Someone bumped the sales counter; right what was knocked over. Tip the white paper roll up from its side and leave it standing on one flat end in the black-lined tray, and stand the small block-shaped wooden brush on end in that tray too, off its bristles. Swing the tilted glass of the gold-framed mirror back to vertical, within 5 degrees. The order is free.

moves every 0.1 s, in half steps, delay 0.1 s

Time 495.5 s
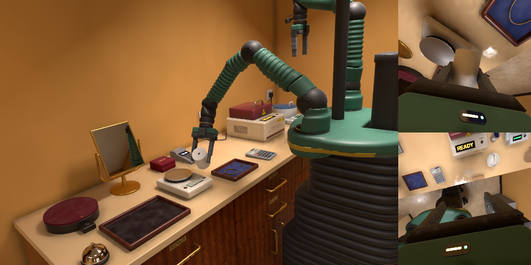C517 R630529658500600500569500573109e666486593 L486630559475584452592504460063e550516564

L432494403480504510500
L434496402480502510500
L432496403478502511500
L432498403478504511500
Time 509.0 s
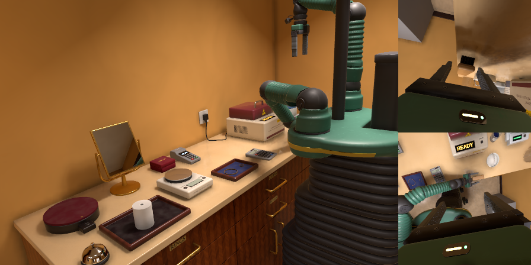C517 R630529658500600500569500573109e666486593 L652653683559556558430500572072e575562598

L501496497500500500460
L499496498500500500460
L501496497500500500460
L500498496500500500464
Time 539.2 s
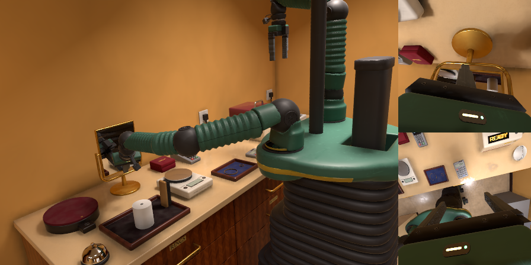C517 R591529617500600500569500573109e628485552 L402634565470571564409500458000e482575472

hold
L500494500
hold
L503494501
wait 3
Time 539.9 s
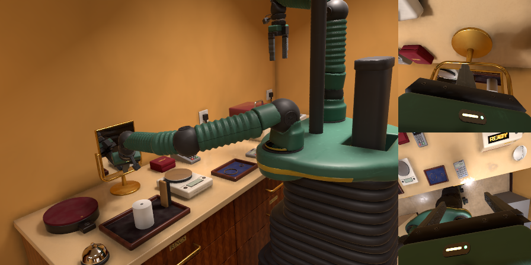C517 R591529617500600500569500573109e628485552 L401634565470571564409500458000e482575472

L526484477
L551470453500498500540
L562456437500498500540
L566448435500500500540
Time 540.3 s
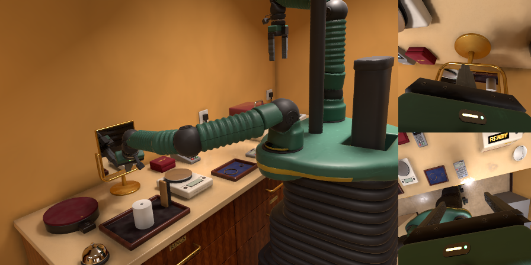C517 R591529617500600500569500573109e628485552 L408630559469571564410500456006e483572463

L561448442500502500540
L551454453499502498540
L531472474499502498540
L514488492499500498540
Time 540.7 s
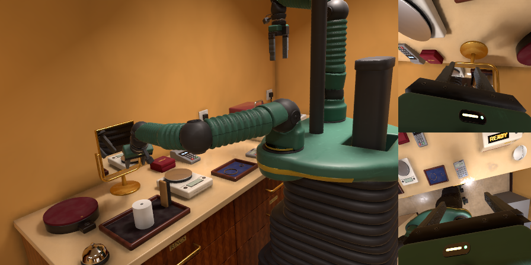C517 R591529616500600500569500573109e628485552 L418621548469570564410499456064e489564446

L504496500499500498539
hold
hold
hold
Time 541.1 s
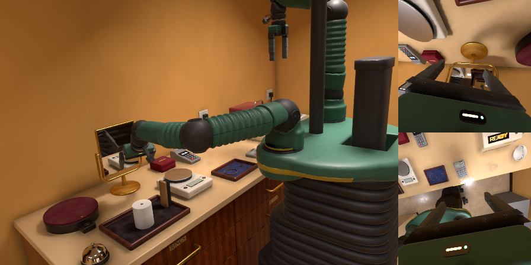C517 R591529617500600500569500573109e628485552 L419620548469571563410500457110e490563445

hold
hold
hold
hold
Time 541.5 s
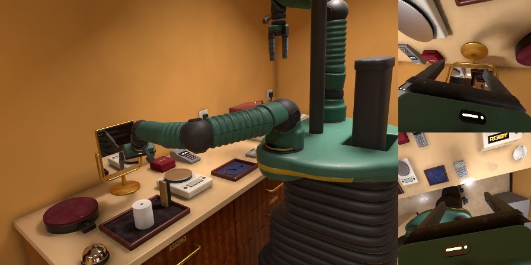C517 R591529617500600500569500573109e628485552 L419620548469571563410500457110e490563445

hold
hold
hold
hold
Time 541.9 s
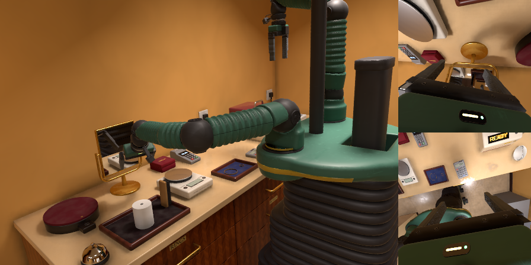C517 R591529617500600500569500573109e628485552 L419620548469571563410500457110e490563445

done
